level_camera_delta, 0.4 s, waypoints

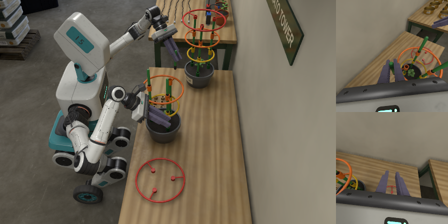R -9 912 796, 77 64 -1, -1 0 -100, 25. L 46 857 1178, 48 70 -53, -74 0 -67, 13. Base. Camera 1333, 0 73 68, 100 1 0

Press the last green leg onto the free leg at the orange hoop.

R500500500500500500500 L503488488499499499487 B500500500
